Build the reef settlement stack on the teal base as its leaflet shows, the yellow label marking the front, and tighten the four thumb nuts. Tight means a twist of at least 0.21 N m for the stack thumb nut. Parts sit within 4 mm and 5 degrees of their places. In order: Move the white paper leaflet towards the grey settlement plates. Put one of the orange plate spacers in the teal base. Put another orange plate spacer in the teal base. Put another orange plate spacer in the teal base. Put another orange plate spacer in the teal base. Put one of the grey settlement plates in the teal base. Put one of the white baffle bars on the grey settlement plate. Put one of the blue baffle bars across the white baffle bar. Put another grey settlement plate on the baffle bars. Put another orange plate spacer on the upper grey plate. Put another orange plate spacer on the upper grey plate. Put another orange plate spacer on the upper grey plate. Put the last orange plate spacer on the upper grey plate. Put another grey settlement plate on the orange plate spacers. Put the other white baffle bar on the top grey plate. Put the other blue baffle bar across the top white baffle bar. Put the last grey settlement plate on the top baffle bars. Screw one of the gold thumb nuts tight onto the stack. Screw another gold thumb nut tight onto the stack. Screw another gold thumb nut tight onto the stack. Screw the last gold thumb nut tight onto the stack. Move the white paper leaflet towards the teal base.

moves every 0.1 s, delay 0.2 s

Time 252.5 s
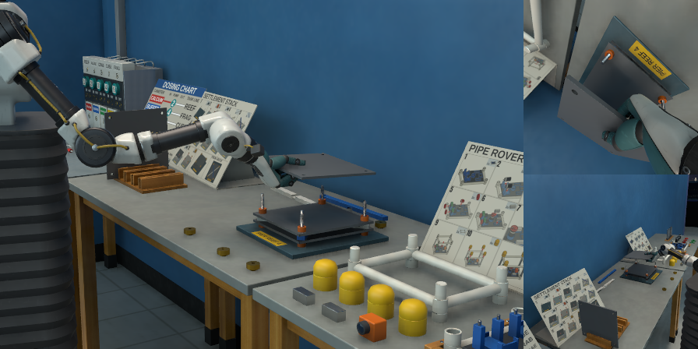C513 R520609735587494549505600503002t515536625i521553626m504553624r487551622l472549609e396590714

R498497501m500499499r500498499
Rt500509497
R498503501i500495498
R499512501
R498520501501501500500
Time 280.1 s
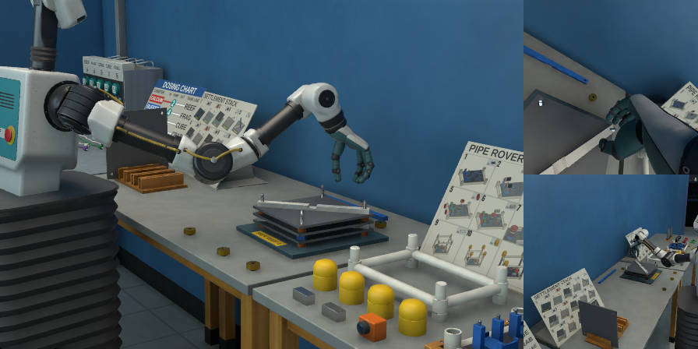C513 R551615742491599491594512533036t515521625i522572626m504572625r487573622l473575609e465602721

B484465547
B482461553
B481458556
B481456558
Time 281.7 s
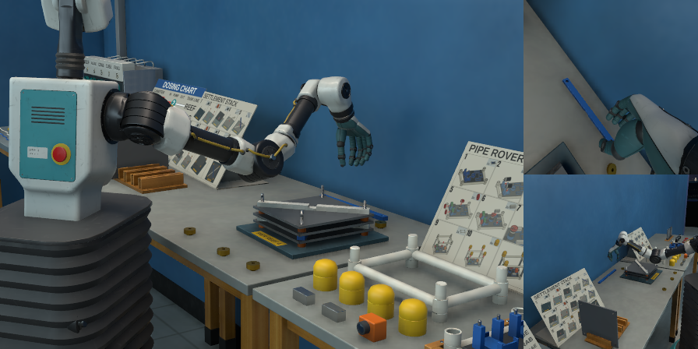C513 R556615793497599488562512578036t515521625i522572626m504572625r487573622l473575609e493602731

hold
hold
hold
R502512501500505500500
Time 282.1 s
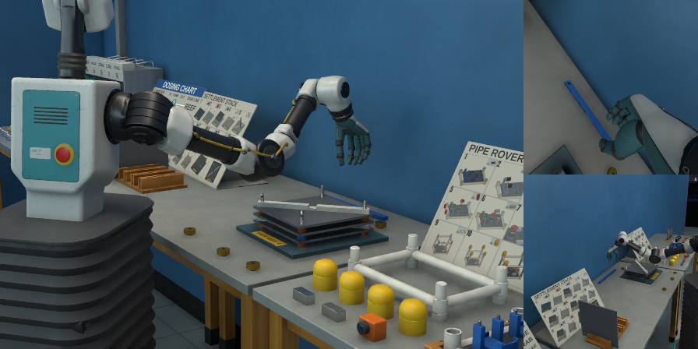C513 R556615794497599488561512578036t515521625i522572626m504572625r487573622l473575609e494602731

R505528505500511499500
R509545509501518498500
R514551510503521497500
R519543511507518496500
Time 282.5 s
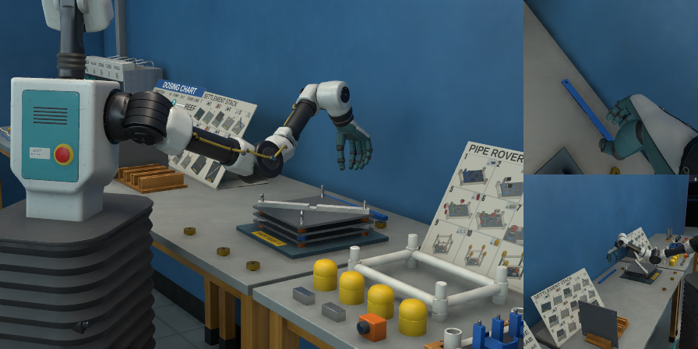C513 R557621795496599488567512574036t515521625i522572626m504572625r487573622l473575609e492603731

R523528511510513495500
R517511507509507496500
hold
hold
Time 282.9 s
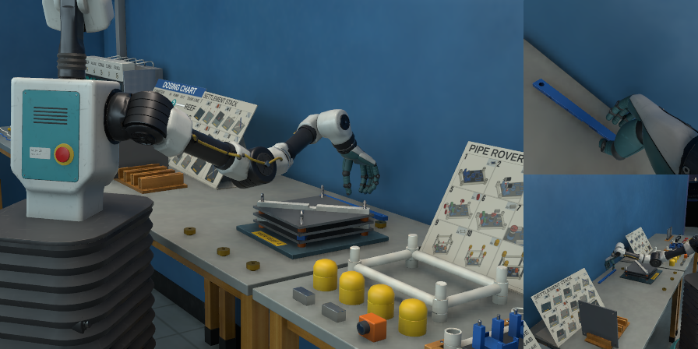C513 R566640801498600498584502555036t515521625i522572626m504572625r487573622l473575609e489606734

R499497499
hold
hold
hold
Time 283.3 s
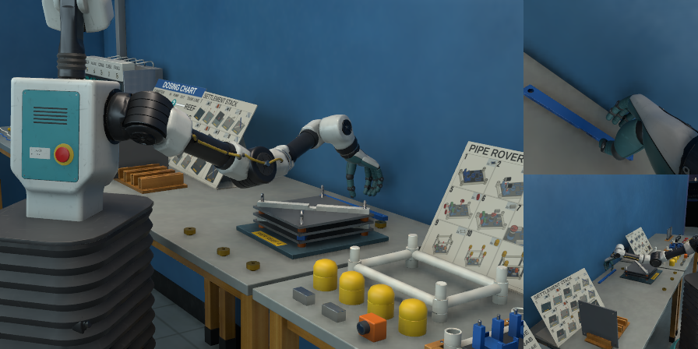C513 R567640801499600500584500554036t515521625i522572626m504572625r487573622l473575609e489607733

hold
R498497499
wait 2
R498509500500501500500
R498521500
R497528499
R498524499500500499500
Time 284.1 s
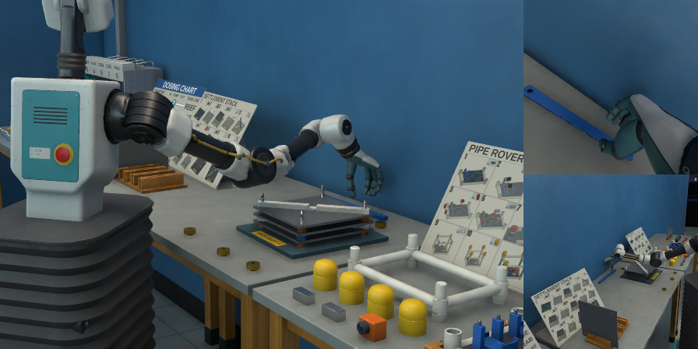C513 R567642801500600500585500553036t515521625i522572626m504572625r487573622l473575609e488607733

R498514499
R498504499
hold
hold
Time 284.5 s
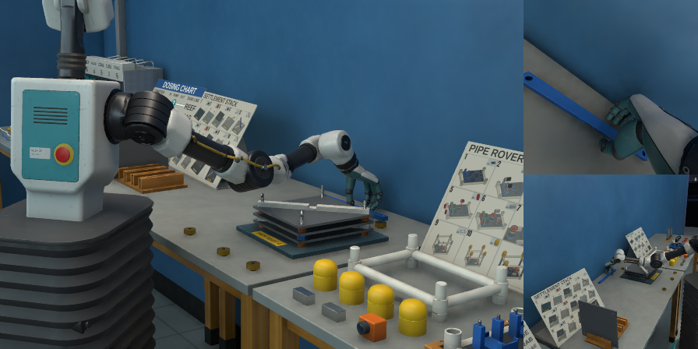C513 R567651801500600500585500553036t515521625i521572626m504572625r487573622l473575609e487609733

hold
Rt500506500i500494500m500495500r500494500l500495500
hold
Ri500494500m500495500r500494500l500495500
Rt500506500i499494500m500495500r500494500l500495500
Rt500506500i500494500m500495500r500494500l500495500
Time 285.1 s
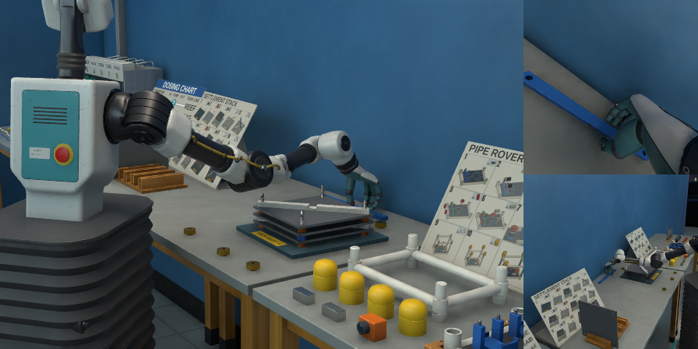C513 R567651801500600500585500553027t515525625i521567626m504568625r487568622l473570609e487609733

Ri500494500m500495500r500494500l500495500
Rt500506499i500493499m500495500r500494500l500495500
Rt500502499i500499499m500495500r500494500l500495500
Rm500495500r501500499l500495500
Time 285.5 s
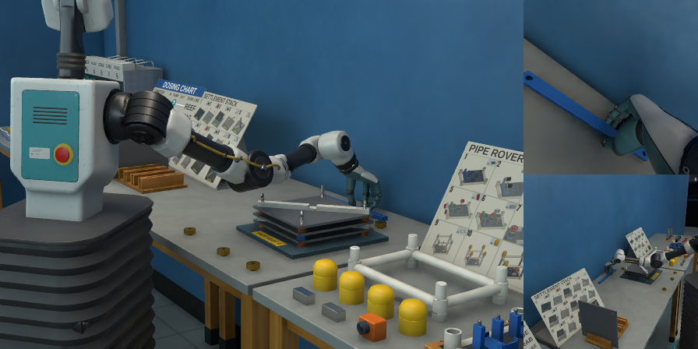C513 R567651801500600500585500553018t515528625i521561626m504562625r487561622l473564609e487609733

Rt500505499i500497500m500500499r501498499l500494500
Rt500510498i499495499m500500499r501498499
Rt501514497i499493499m500499499r500499500
R499492499t501515496i499492497m500497499r500498499
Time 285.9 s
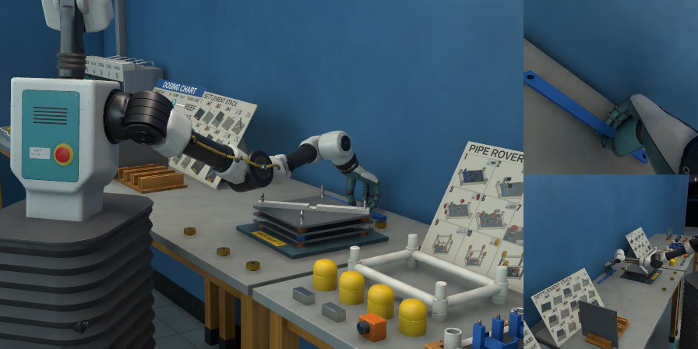C513 R567651801500600500585500553017t515528625i521560626m504560625r488559622l473558609e487609733

R499481499
R495467497499500501500
R487458493496500503500r500499500
R482459489494500503500i500491497
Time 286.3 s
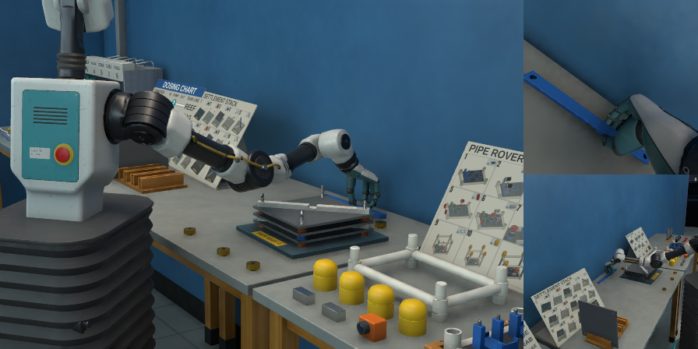C513 R567647801500600500585500553015t516530625i521560626m504560625r487559621l473556609e488608733

R482465485493499501500
R488477486497499499500
R497486493505500498500
R501493499508501498500
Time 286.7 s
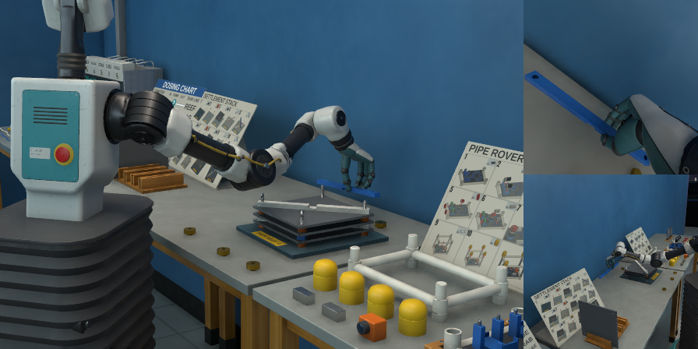C513 R561633797498600492584506554015t516530625i521560626m504560625r487559622l473556609e489609731

hold
R499497500502500500500
hold
Rt499513497
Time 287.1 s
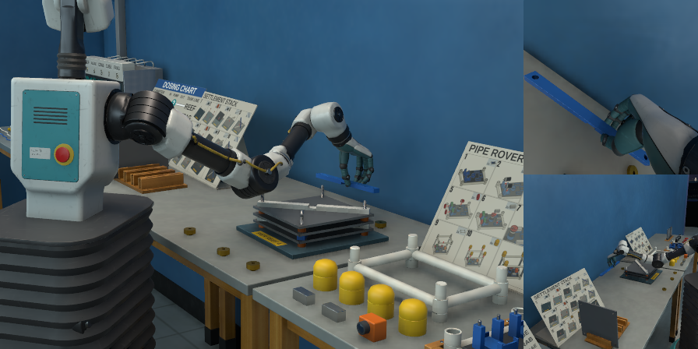C513 R561631796500600499585500553015t516530625i521560626m504560625r487559622l473556609e490611727

hold
hold
R499498499
R499499499
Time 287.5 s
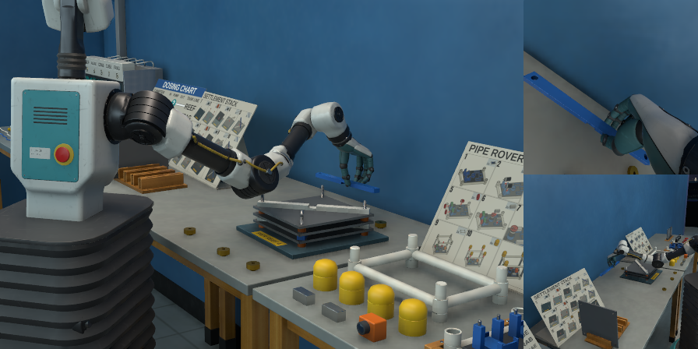C513 R561631796500600500585500553015t515530625i521560626m504560625r487559622l473556609e490611727

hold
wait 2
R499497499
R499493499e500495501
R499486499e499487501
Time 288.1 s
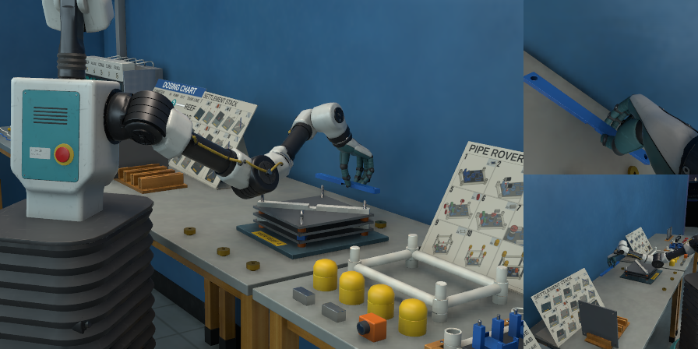C513 R561631796500600500585500553015t515530625i521560626m504560625r487559622l473556609e490611727

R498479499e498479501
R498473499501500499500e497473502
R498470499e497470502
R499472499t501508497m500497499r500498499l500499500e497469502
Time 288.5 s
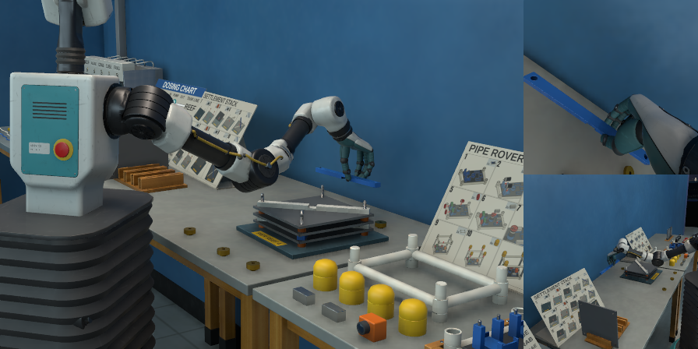C513 R561626796500600500585500553015t515530625i521560626m504560625r487559622l473556609e490607727

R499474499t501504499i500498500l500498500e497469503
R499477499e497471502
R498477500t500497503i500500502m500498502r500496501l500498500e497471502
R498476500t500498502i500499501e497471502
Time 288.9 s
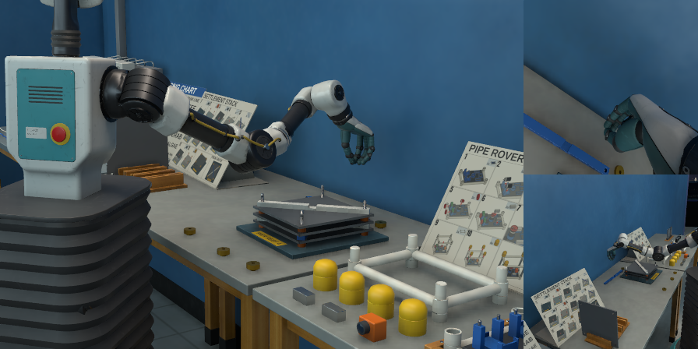C513 R561613796500600501585499553000t515542622i521553624m504556624r487557621l473555609e488592728

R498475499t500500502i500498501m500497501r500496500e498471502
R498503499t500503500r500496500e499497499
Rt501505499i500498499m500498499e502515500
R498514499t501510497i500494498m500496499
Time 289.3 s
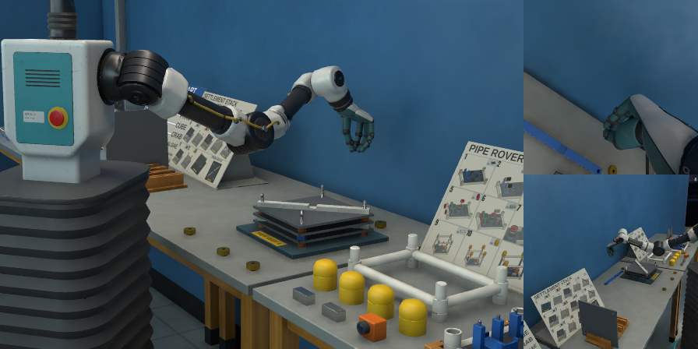C513 R561606796501600501585498553000t515540625i521552626m504553625r487552622l473553609e487583728

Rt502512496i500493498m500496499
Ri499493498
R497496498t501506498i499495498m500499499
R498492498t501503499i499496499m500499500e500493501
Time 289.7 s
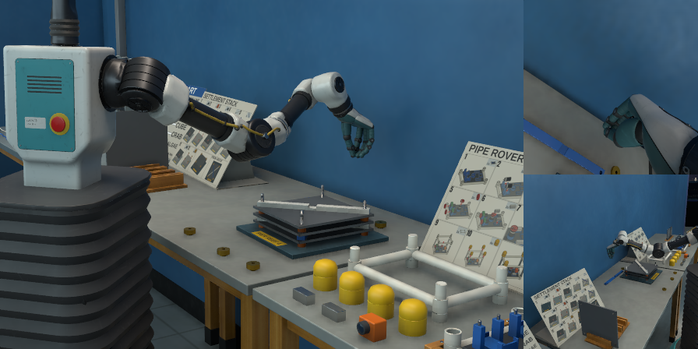C513 R561610797501600501585499553000t515544624i521552626m504551625r487550622l473553609e488588728

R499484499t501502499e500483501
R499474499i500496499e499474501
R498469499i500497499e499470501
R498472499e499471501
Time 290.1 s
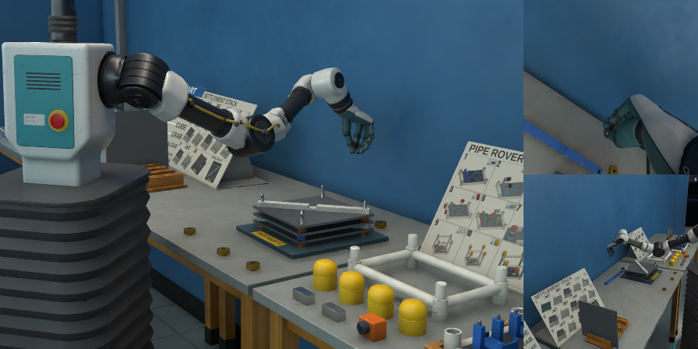C513 R561606796500600501585499553000t514542624i521552626m504550625r487550622l473553609e488586728

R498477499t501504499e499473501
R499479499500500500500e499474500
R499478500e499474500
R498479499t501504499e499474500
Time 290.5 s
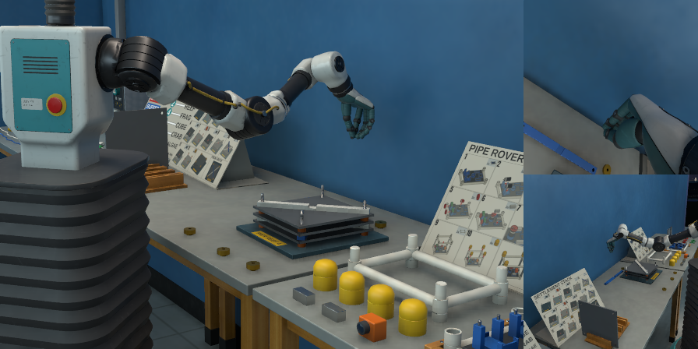C513 R561596796500600501584499553000t514541624i521550626m504550625r487550622l473553609e487575728

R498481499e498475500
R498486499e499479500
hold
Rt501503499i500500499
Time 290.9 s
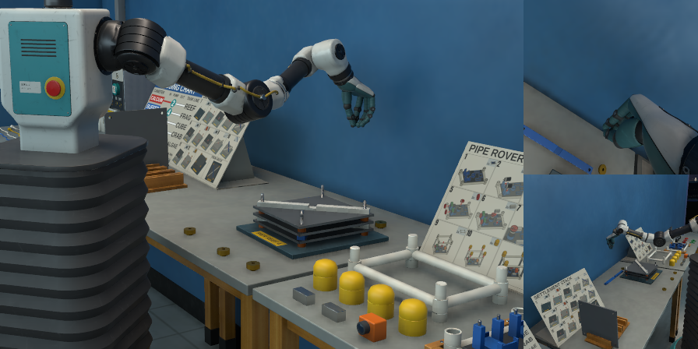C513 R561587796501600501585499553000t514541624i521550626m504550625r487550622l473553609e486563728

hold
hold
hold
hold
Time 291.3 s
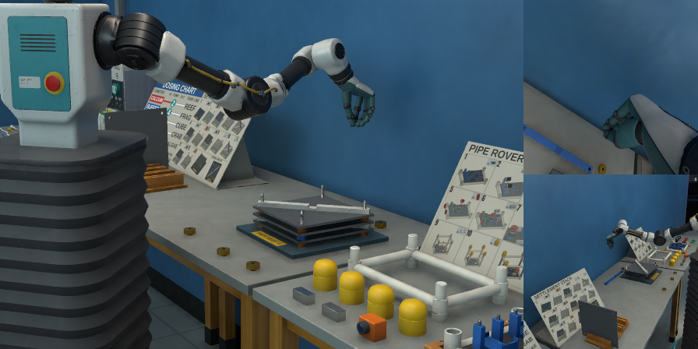C513 R561588796500600501585499553000t514540625i521549625m504550625r487550622l473553609e486562728

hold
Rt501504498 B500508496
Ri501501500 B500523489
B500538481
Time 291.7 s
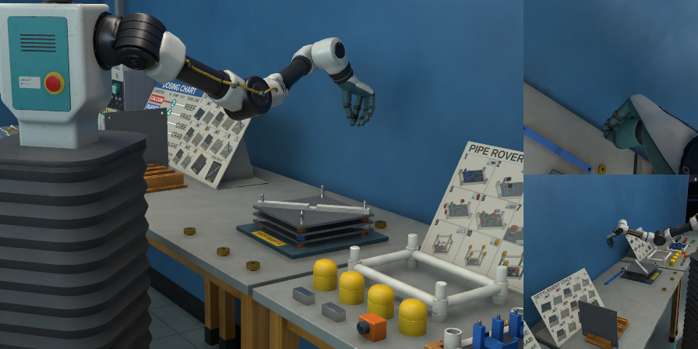C513 R561588796500600501585499553000t514540624i521549625m504550625r487550622l473553609e485562728

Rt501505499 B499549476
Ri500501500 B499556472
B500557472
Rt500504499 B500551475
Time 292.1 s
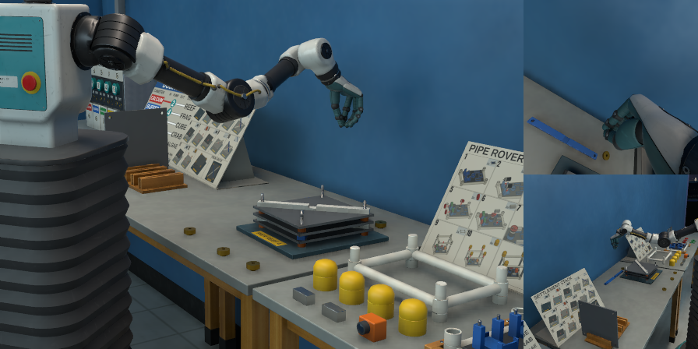C513 R550588790501600501588499548000t514540624i522549625m504550625r487550622l473553609e473563727

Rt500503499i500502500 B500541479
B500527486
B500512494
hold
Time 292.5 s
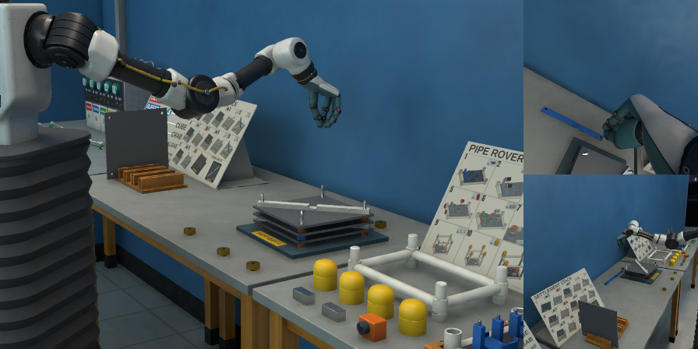C513 R536587784501600501591499542000t514540624i521549625m504550625r487550622l473553609e454562726

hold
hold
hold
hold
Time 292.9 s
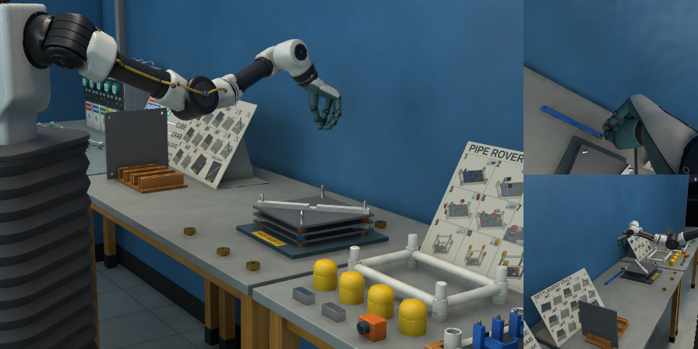C513 R538588783500600501591500541000t514540624i521549625m504550625r487550622l473553609e453562726

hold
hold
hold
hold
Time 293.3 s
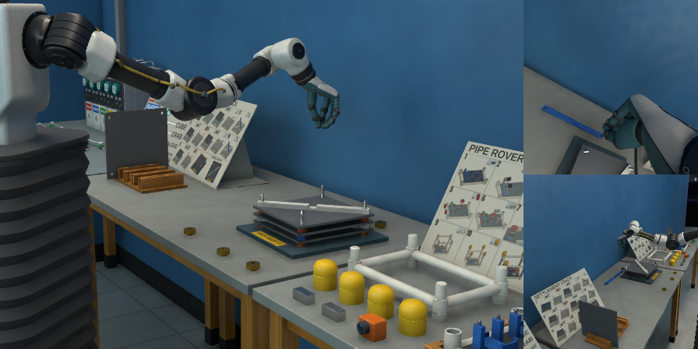C513 R537587784501600501591499542000t514540624i521549625m504550625r487550622l473553609e453562726

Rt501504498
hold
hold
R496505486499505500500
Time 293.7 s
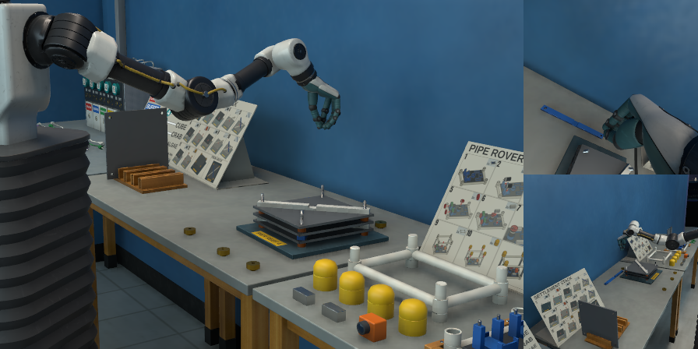C513 R537588783501600501591499542000t514540624i521549625m504550625r487550622l473553609e453562726

R496513472499510501500
R495521457499515501500
R493523449500517501500
R490525445500519500500
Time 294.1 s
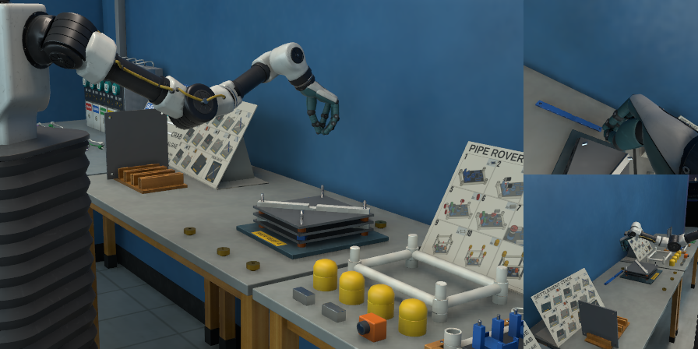C513 R536591777500600500594500533000t514540624i521549625m504550625r487550622l473553609e453567722

R489525445500519500500
R488525446500519500500
R487525446500519500500
R487524450500518500500
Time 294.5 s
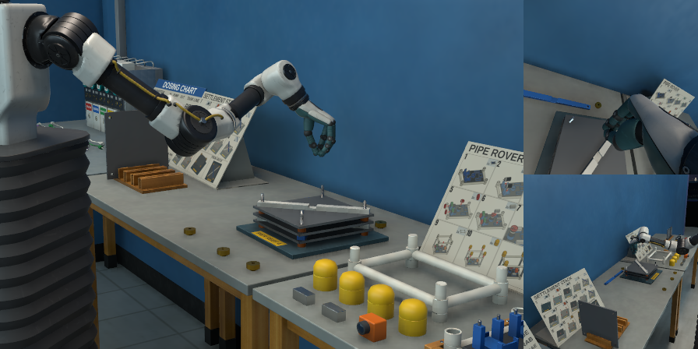C513 R533603754500600500600500507000t514540624i521549625m504550625r487550622l473553609e454578700

R488523457500515500500
R492522472500510501500
R495520485499505501500
R497513495
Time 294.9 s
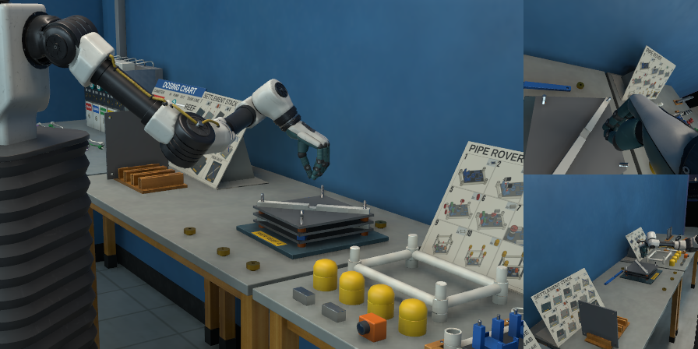C513 R528614734501600501599499483000t514540624i521549625m504550625r487550622l473553609e454578674

hold
R499499500500500500500
R499498500
Ri501502500
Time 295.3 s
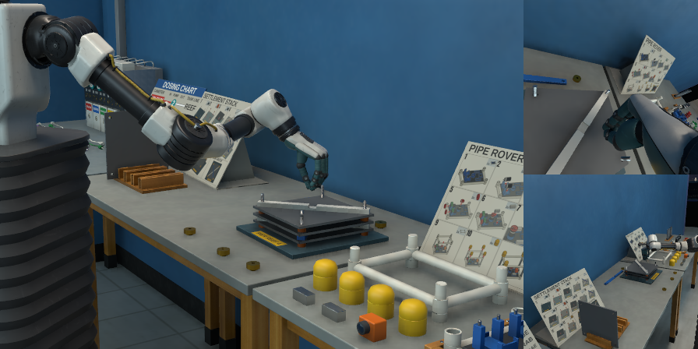C513 R528618733500600500598500481000t514540624i521549625m504550625r487550622l473553609e453579674

Rt500504499 B500498503
B500492511
Ri500502500 B499483523
B499473534
B500466543
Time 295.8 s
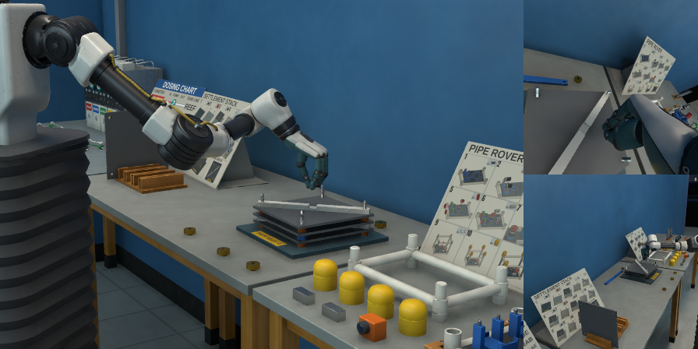C513 R528617736500600500599500484000t514540624i522549625m504550625r487550622l473553609e457579676

B501460551
B500457555
B500457556
B500458555
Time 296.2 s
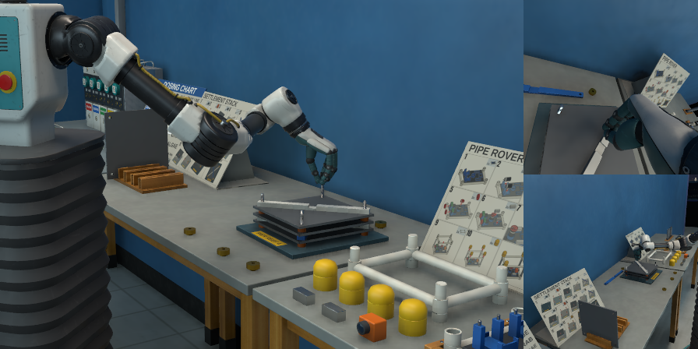C513 R537618754500600500600500497000t513540624i522549625m504550625r487550622l473553609e474579686

B500461550
B500467542
B500475533
B500484522
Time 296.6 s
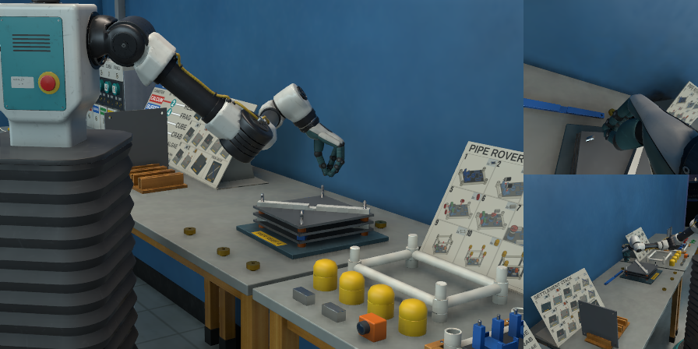C513 R542618777500600500599500512000t513540624i522549625m504550625r487550622l473553609e490580699

B500492510
hold
hold
hold
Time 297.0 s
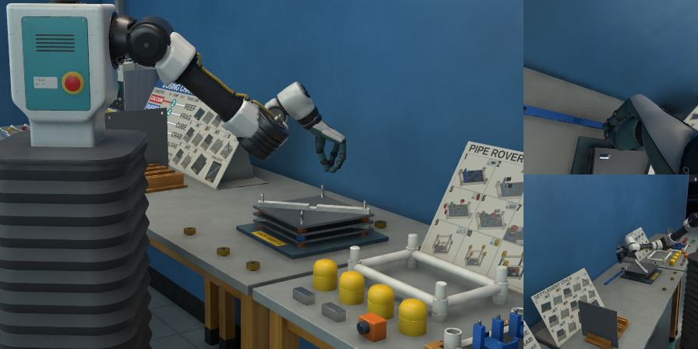C513 R543618785500600500598500518000t513540624i522549625m504550625r487550622l473553609e494580703

hold
hold
hold
hold
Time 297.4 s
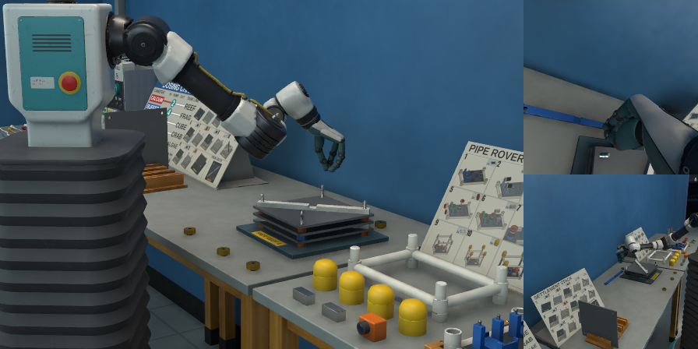C513 R543618785500600500598500518000t513540624i522549625m504550625r487550622l473553609e494579703

hold
R504509504500495500500t501502499i501506502m500501500r500502500l499501500
R510521509499490501500t501494500i501511502m500508500r500508500l499507501
R515535514499484501500t500483500i502520501m499521503r500518500l499516501
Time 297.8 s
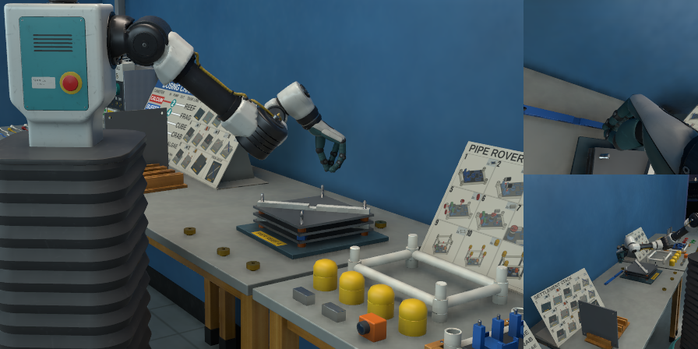C513 R543618785500600500598500518000t513540624i522549625m504550625r487550622l473553609e494580703

R517540517500481500500t500479501i500521500m500521501l500519500
R515539515501481499500t500485500r501509499
R511530511502485498500i499508498m501505498r500507500l501507499
R505517505502491498500i499502499r500505500
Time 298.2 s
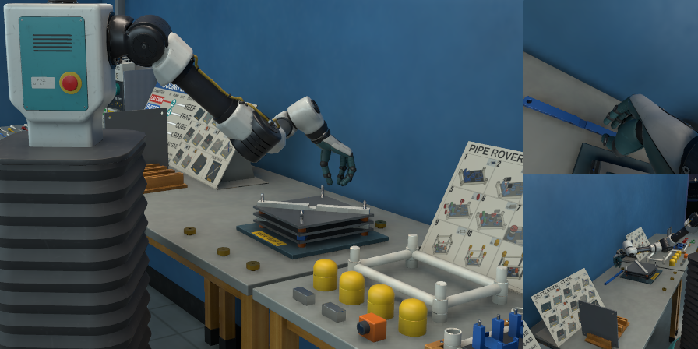C513 R549631790498600498593502537025t514527624i523566627m503567627r487565622l472568610e490583708

Rt501500500i499500499
hold
Ri500499500
Rt500501501i500499500
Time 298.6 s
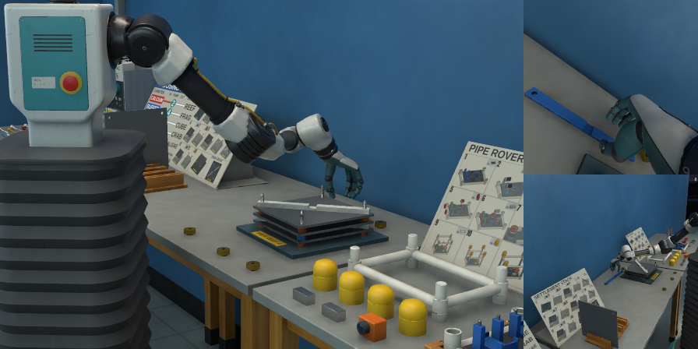C513 R552639793500600500587500550038t515520624i521573625m504572625r488572622l473575609e488584711

R500505500
R500517500
R499525500
R499527500500501500500
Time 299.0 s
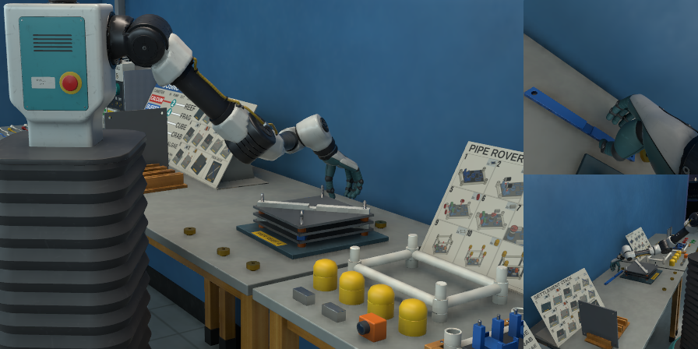C513 R552640793500600500587500550037t515521624i521573625m504572625r488573622l473575609e488584712

R499520500
R498509499500500500500
hold
hold
